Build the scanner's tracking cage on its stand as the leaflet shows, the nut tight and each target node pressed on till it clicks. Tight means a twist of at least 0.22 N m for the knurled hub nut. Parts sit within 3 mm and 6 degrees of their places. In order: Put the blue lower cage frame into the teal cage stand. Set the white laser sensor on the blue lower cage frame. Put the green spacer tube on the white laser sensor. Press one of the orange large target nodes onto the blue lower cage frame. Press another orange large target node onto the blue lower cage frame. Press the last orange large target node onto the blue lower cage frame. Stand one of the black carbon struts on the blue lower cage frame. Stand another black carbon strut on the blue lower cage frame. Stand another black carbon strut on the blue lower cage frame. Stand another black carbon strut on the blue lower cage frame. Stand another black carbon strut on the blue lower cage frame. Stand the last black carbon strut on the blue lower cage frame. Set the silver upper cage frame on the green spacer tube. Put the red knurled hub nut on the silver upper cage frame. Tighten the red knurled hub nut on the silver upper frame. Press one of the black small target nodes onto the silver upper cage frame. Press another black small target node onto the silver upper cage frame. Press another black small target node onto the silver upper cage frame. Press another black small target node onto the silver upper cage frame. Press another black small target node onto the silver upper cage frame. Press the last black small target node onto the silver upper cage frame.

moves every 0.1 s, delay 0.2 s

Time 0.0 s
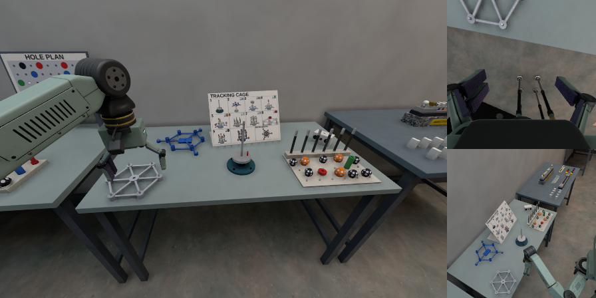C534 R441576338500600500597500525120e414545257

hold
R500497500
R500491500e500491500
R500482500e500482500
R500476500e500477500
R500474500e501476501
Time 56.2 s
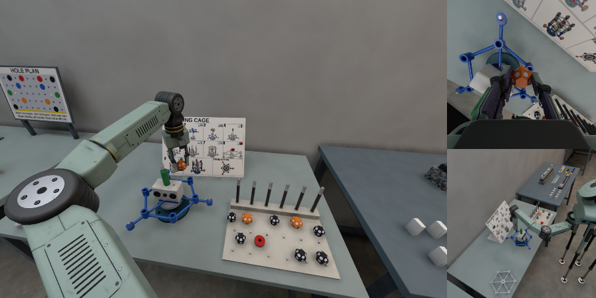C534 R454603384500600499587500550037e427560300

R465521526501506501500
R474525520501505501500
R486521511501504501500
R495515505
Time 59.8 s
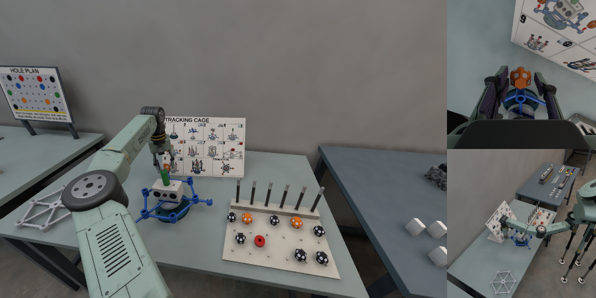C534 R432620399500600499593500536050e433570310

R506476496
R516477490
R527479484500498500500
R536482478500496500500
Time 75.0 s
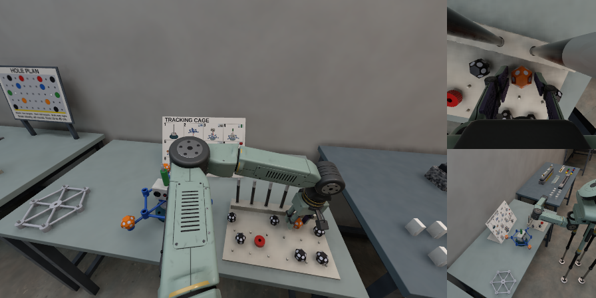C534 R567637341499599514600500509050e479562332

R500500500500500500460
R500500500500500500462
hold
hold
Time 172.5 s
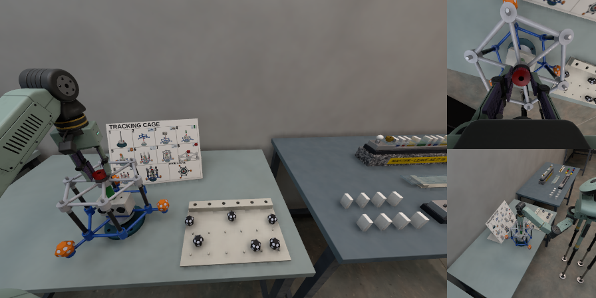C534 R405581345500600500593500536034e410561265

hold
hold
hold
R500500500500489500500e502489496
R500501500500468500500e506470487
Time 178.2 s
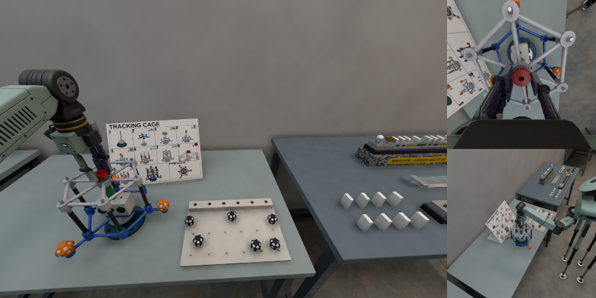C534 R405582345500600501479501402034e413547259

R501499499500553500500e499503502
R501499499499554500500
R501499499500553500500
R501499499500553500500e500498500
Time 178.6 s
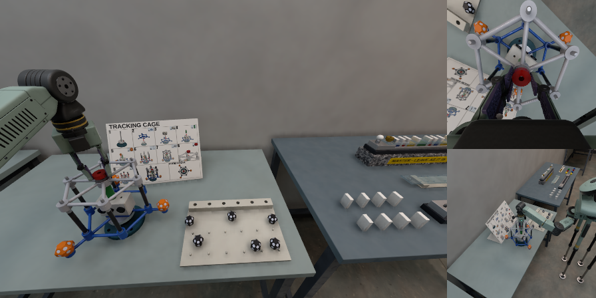C534 R405582345500600501415500447034e412550259

R501499499499553500500e502493499
R501499499500552500500
R501499499500553500500e501499500
R501499499500554500500e502495500
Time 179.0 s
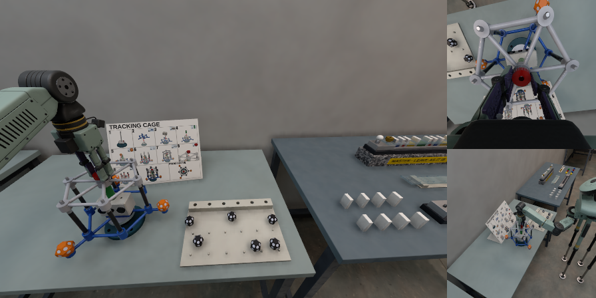C534 R405582345500600501402500522034e412551260

R501499499500553500500
R501499499500553500500
R501499499500553500500e501497500
R501499499500553500500
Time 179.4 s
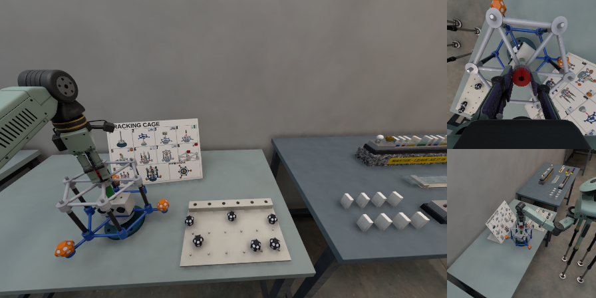C534 R405582345501600500447500585034e412550260

R501499499500553500500
R500499499500552500500e501497499
R501499499500552500500
R500499499500552500500e499503501
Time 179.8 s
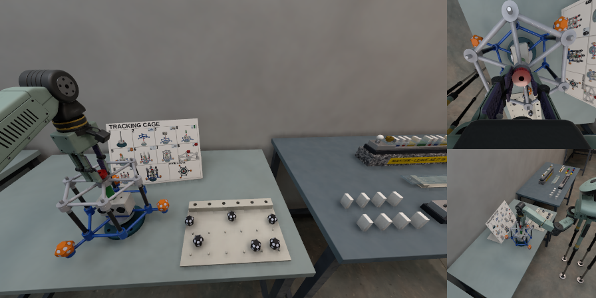C534 R405582345501600500523500597034e412552260

R500499499500553500500
R501499499500549500500
R501498500500531500500
R501498500500511500500
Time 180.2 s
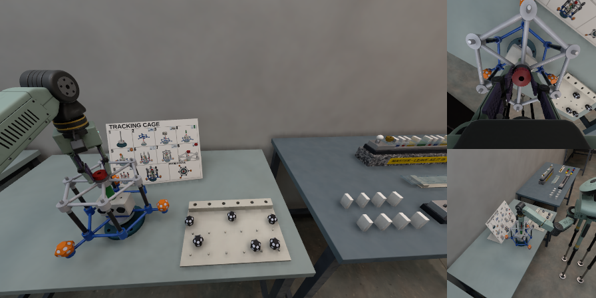C534 R405582345500600499585500553034e412552261

R500498499500502500500
hold
hold
R501498500500500500511
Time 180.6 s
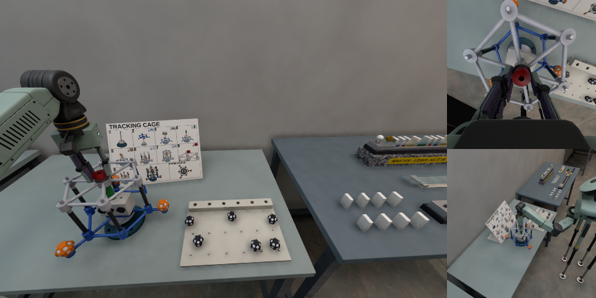C534 R405582345500600499593500537034e411553261

hold
hold
hold
R499501500500496500500
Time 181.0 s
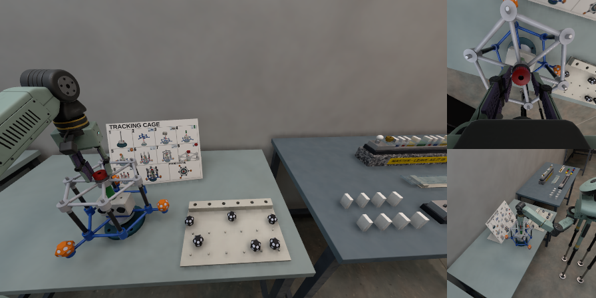C534 R406581345500600499593500537043e411553261

R499501500500478500500
R500500500500459500500
R501500500500451500500
R500500499500449500500
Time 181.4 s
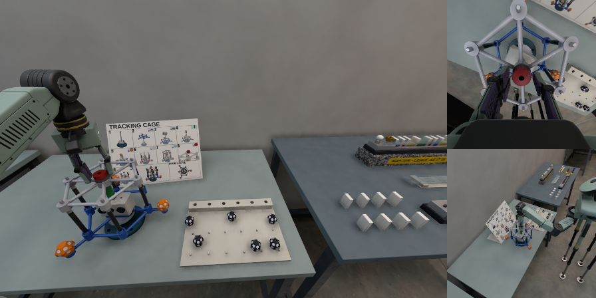C534 R405582345500600499583500556045e411553261

R500500500500448500500
R500500500500448500500e505487495
R500500500500448500500
R499499499500448500500
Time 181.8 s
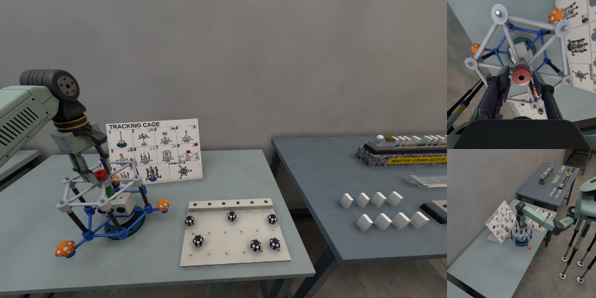C534 R406582345500600499521501598045e413549260

R500500500500449500500
R500500500500448500500
R500500500500448500500
R500500500500449500500e502495497
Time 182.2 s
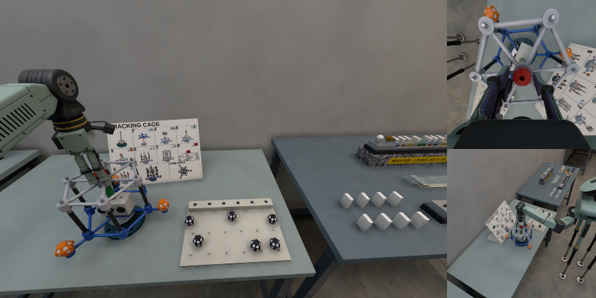C534 R406582345501600499446501584045e415544258

R500500500500449501500e500499498
R500500500500449501500
R500500500500448500500e499502499
R500499500501448500500
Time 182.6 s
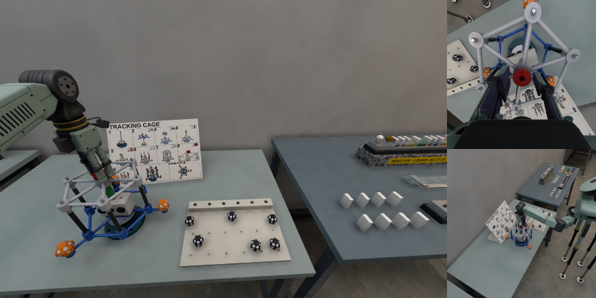C534 R406582345500600500403500524045e416541258

R499500500500448500500e498504500
R500499500500447500500
R500501500500448500500e501498500
R500500499500449500500e499502500
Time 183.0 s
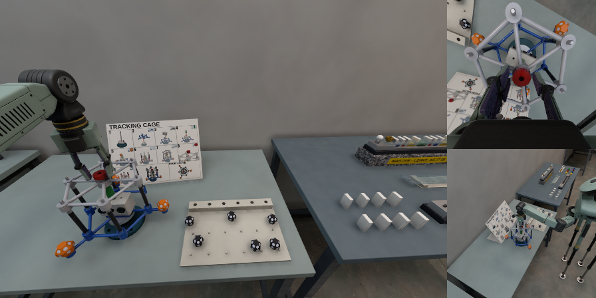C534 R405582345500600500414500448045e416541257

R500500500500449500500
R500500500500449500500e499502501
R500500500500449500500
R500501500500448500500e501499500
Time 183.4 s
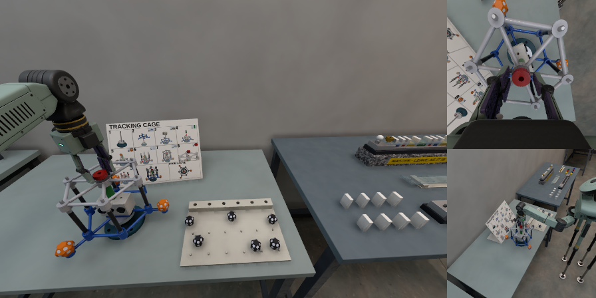C534 R405582345499600500475500403045e416541257

R500499500500449500500e499503501
R500499500500449500500
R499500500500449500500e502495500
R500500500500450500500e499501501
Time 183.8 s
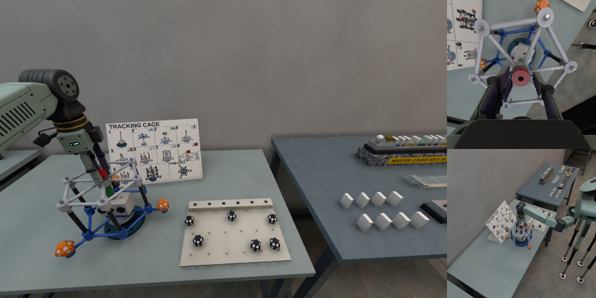C534 R406581345500600500549500413045e416541257

R500501500500462500500
R500502500500478500500
R500501500500489500500
hold
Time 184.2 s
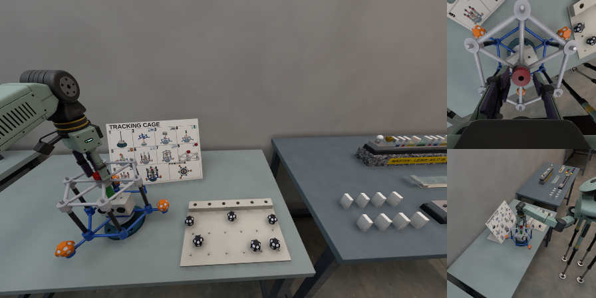C534 R405582345499600500591501459045e416541257

R500500500
R500500500500501500460
R500500500500500500460
R500500500500500500460
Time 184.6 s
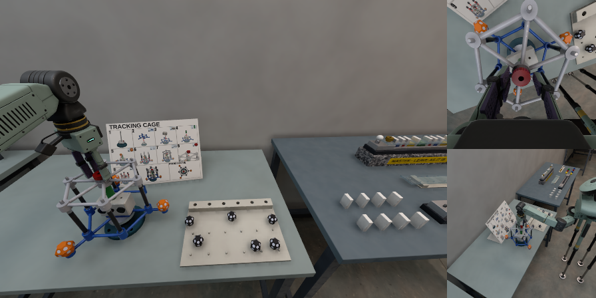C534 R405582345499600500593500464045e416540257

R500500500500500500462
hold
hold
hold
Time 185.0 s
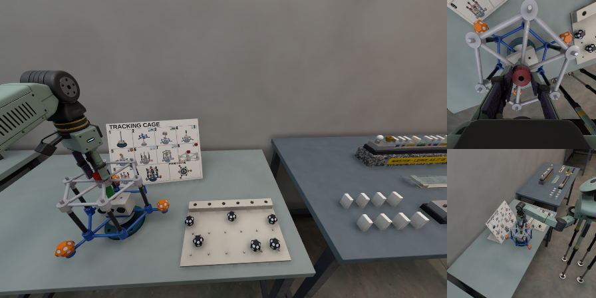C534 R405582345499600500593500464034e416540257

hold
hold
hold
hold
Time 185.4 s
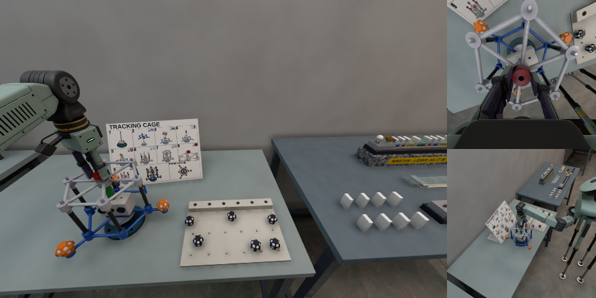C534 R405582345499600500593501464034e416540257

hold
R501499500
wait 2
R501499500500522500500
R501499500500544500500
R501499500500553500500
R501499500500555500500
R501499500500553500500e494515504
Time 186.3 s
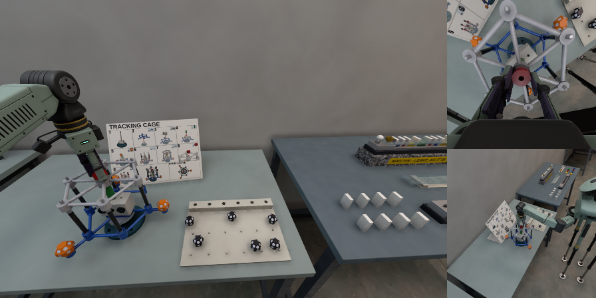C534 R405582345499600500571501430034e416542257

R501498500500554500500
R502498500500554499500
R502498500500553500500
R502498499500554500500
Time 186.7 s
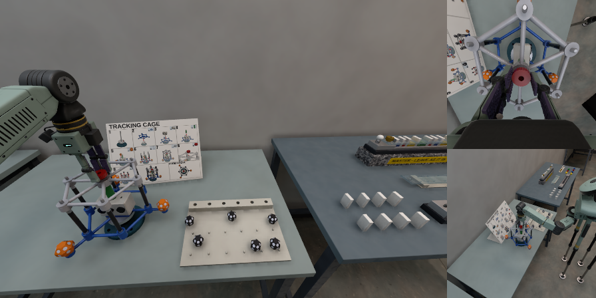C534 R405582345499600501500501400034e413547259

R502498499499554500500e500500501
R502498499499554500500
R502498499499553499500
R502498499499554500500e501498501
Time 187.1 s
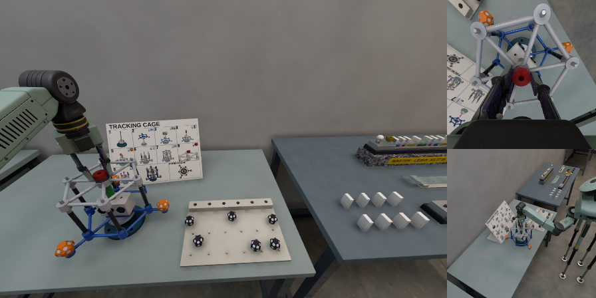C534 R405582345499600501429500430034e412550259

R502498499500554500500e502493499
R502498499500554500500
R502498499499553500500e500503502
R502498498499555500500e502496500
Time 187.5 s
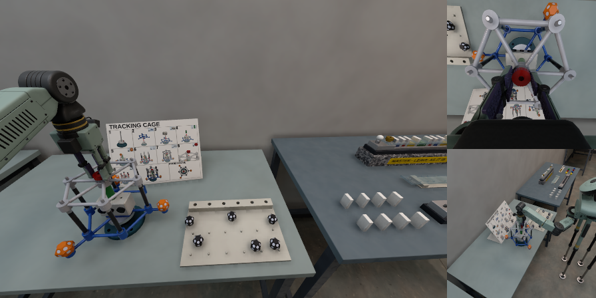C534 R405582345500600501400500501034e412550259

R501498498500555500500
R501498498500554500500e500499500
R501498498499554500500e502495500
R501498498500553500500
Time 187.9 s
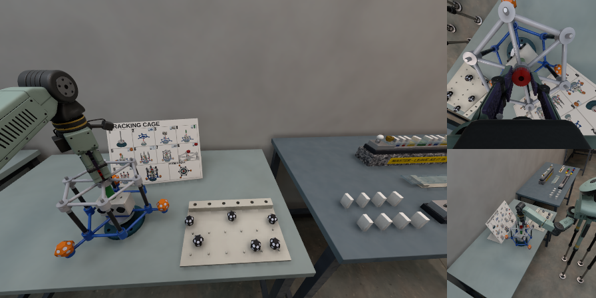C534 R405582345501600501431500572034e412551260

R501498498500553500500
R501498498500554500500e501496500
R501498499500554500500
R501498499500553501500
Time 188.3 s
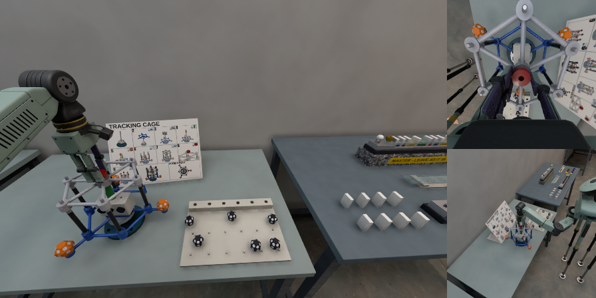C534 R405582345501600500503500600034e412551260

R501497499500553500500e501498500
R500497499500553500500e502493498
R500497499500549500500
R500497499500532500500
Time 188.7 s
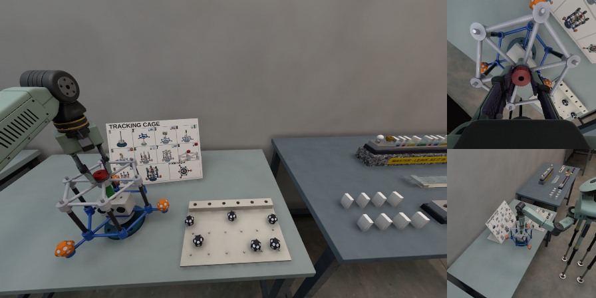C534 R406582345500600500573500569034e412551260

R501497499500512500500
hold
hold
R500499499
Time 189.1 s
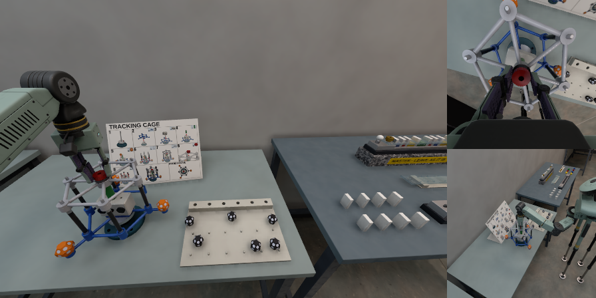C534 R405582345500600500593500536034e412551260

hold
hold
hold
R500500500500500500500
hold
hold
hold
R500500500500500500511
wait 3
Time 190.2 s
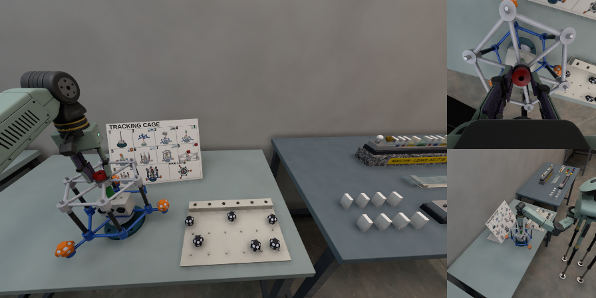C534 R405582345500600500593500536035e412552260

hold
R500498499500486500500
R500497499500465500500
R500497500500451500500
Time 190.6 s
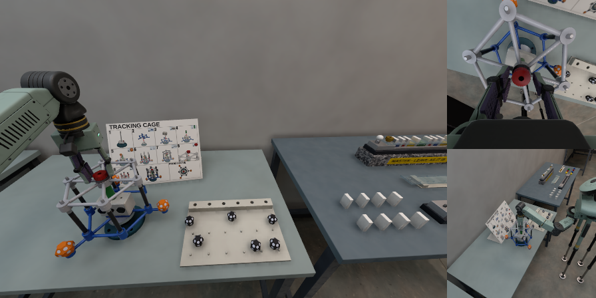C534 R405582345500600500593500537045e412552260

R500499500500449500500
R500500500500449500500
R500500500500448500500
R500500500500448500500
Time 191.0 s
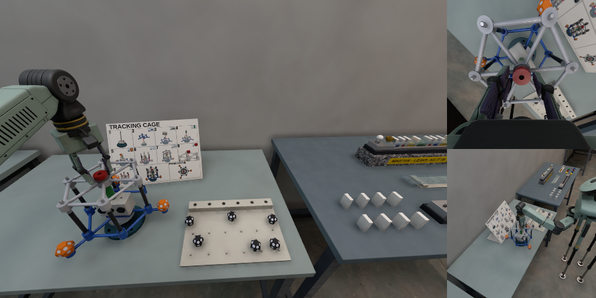C534 R405582345500600500546500589045e413548259

R500500500500448500500
R500500499500449500500e506485496
R500500500500449500500
R501499500500448500500e501498499
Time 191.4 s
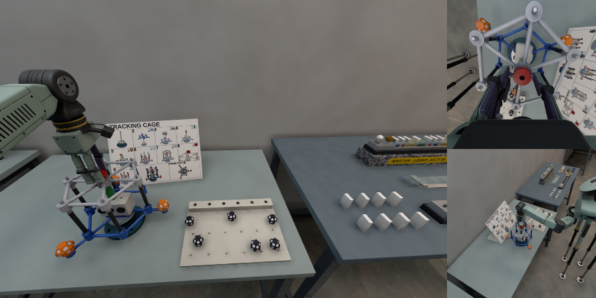C534 R405582345500600500471500596045e415544258

R500500500500449500500
R500501500500448500500e498504499
R500499500500449500500
R500500500500448500500e499502499
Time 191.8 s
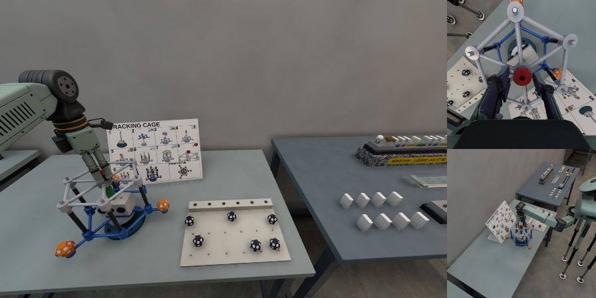C534 R405582345500600500412500548045e416541257

R499500500500448501500e499503499
R500500500500447500500
R500500500500448500500e500500500
R500499499500449500500
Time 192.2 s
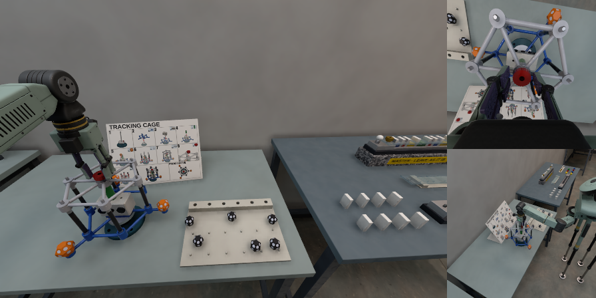C534 R405582345500600500404500473045e416542257

R500500500500449500500e499501500
R500500500500448500500e499503501
R500501500500448500500
R500500500500448500500e500500500
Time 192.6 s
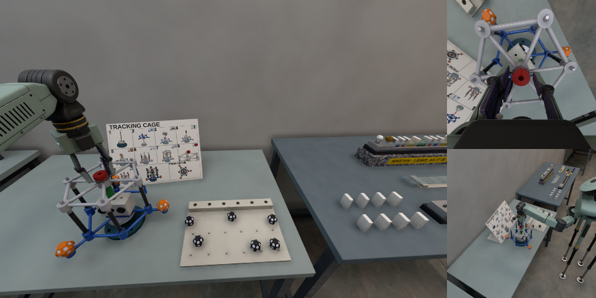C534 R406582345500600500450500413045e416541257

R500499500500448500500e499501501
R500500500500448500500e501498501
R500500500500448500500e500500501
R500500500500448500500
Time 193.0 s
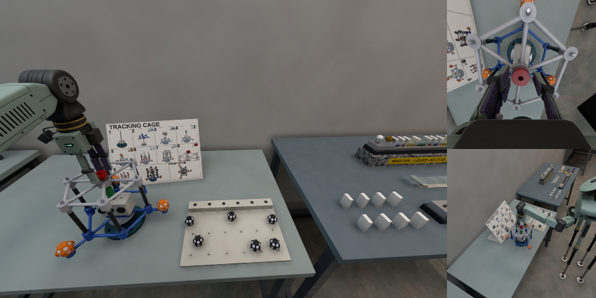C534 R405582345500600500525500403045e416541257

R500501500500449500500
R500500500500457500500e504492499
R500500500500472500500e500500500
R500501500500485500500
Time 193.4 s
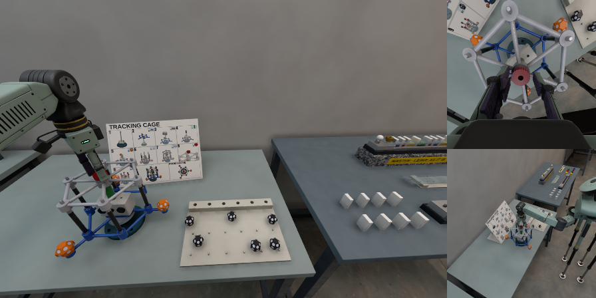C534 R405582345499600500585500447045e417539257

hold
R500500500500499500500
R500500500500500500460
R500500500500500500460
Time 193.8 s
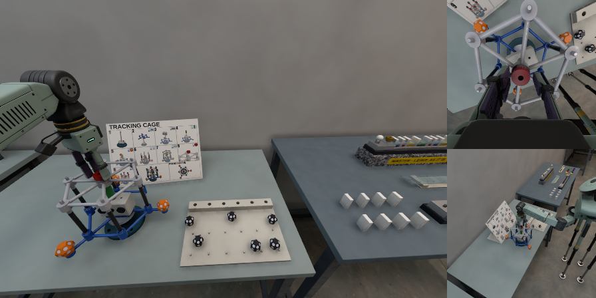C534 R406582345499600500593501464045e417538257

R500500500500500500460
R500500500500500500462
hold
hold
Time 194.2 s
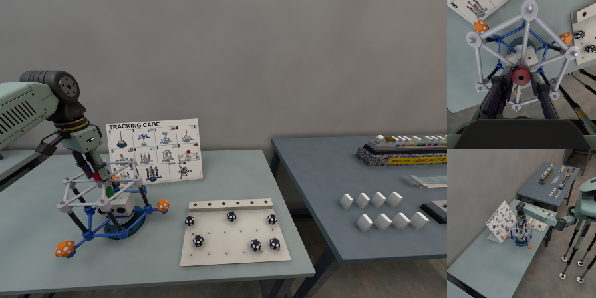C534 R405582345499600500594501465035e417538257

hold
hold
hold
hold
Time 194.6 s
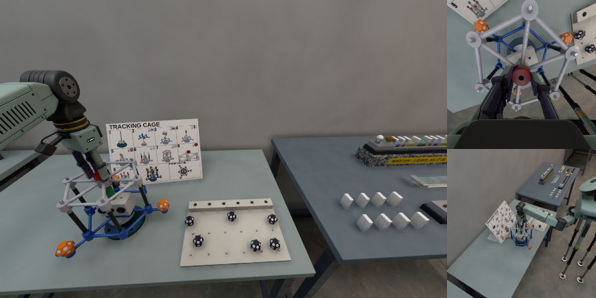C534 R405582345499600500594501465034e417538257

R501500500500522500500
R501500500500544500500e493514502
R501500500500554500500
R501500500500554500500
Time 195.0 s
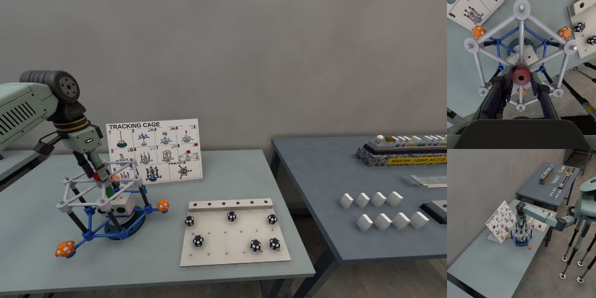C534 R405582345499600500584501445034e417539257

R501500500500554500500
R501500500500554500500
R501499500499553500500
R502499499499554500500
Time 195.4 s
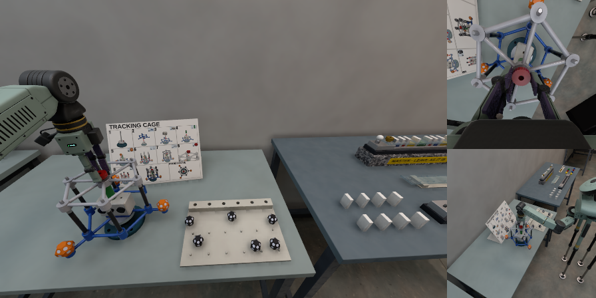C534 R405582345499600501520501402034e414545258

R502499499500555500500
R502499499499554500500
R502499499499555500500e499503502
R502499499499555500500e500499501
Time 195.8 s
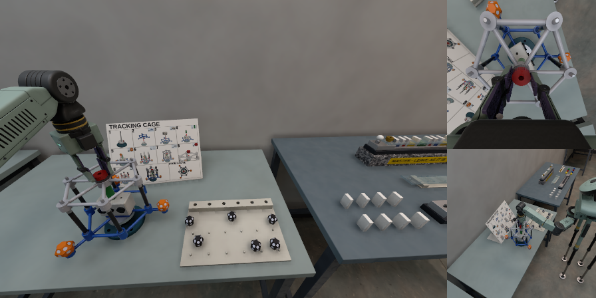C534 R405582345499600501445501416034e412550259

R502499499499554500500
R502499499499553500500e502496500
R502499499499554500500
R501499498499553500500
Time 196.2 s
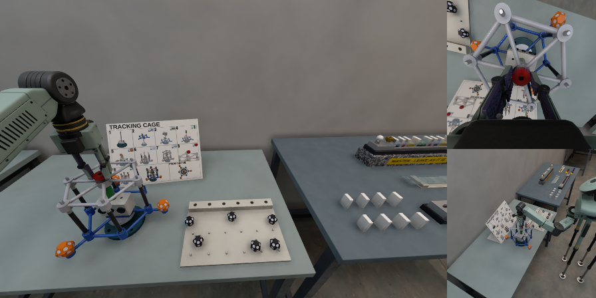C534 R405582345500600501402500481034e412552259

R501499498499553500500e501498500
R501499498500553500500e502493498
R501499498500555500500
R501499498500554501500
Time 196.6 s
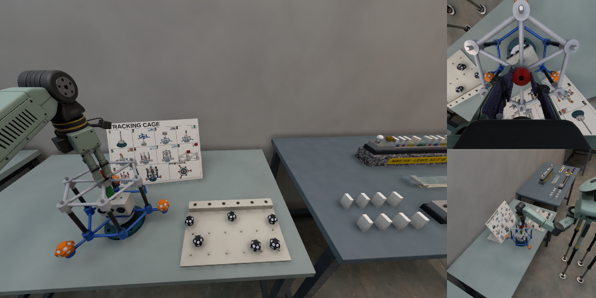C534 R405582345501600501417500556034e412551260

R501499498500553501500e501496499
R501499498500553500500
R501499498500553500500
R501499498500553500500e501497498
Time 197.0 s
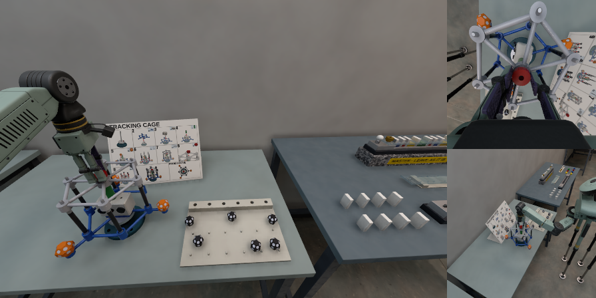C534 R405582345501600500482500598034e412551260

R501499498500554500500
R500499499500554500500e500501499
R500498499500554500500
R500498499500550500500
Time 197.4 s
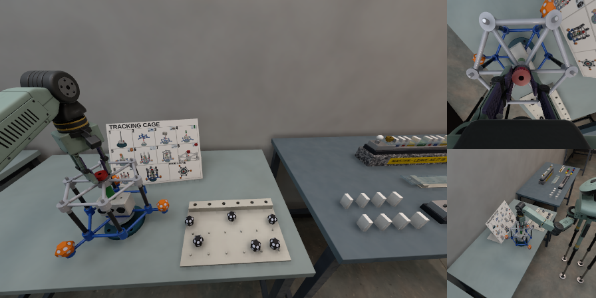C534 R405582345500600500557500582034e412551260

R500498499500530500500
R500498499500512500500
hold
hold
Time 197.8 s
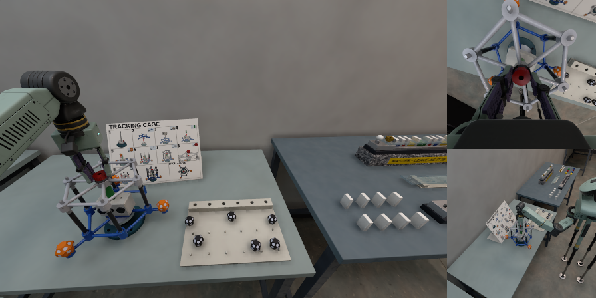C534 R405582345500600499593500538034e411553261

R500498499500500500511
hold
hold
R501500501500499500500
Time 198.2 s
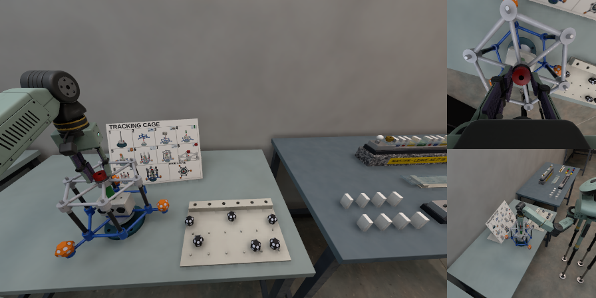C534 R405582345500600499593500536037e411553261

R501501501500496500500
R500500500500478500500
R500500500500459500500
R500500500500451500500
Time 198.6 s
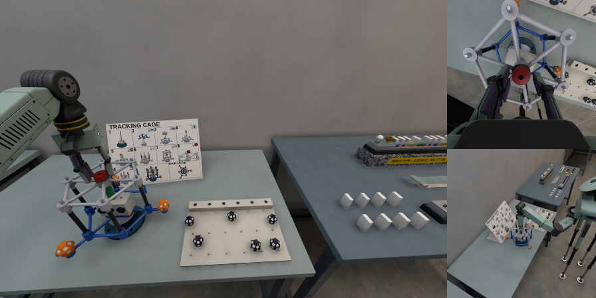C534 R406582345500600499591500542045e411553261

R500501500500448500500
R500500500500448500500
R499500499500448500500
R500500500500448500500
